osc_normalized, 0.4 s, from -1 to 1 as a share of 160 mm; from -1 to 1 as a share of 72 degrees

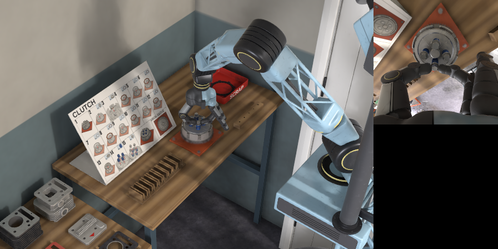R 630 47 97, 2 3 -100, -69 -73 -3, 13, tips 0 -21 158, 30 103 173, 0 15 160, -30 102 174. Base. Camera -359 1367 1486, 48 -60 -65, -78 -63 1

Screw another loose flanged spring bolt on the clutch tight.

[0.000, 0.002, 0.126, 0.000, 0.000, 0.000, 0.67, 0.000, -0.026, 0.000, 0.000, 0.078, -0.059, 0.000, 0.042, 0.000, 0.000, 0.090, -0.066, 0.000, 0.000, 0.000]
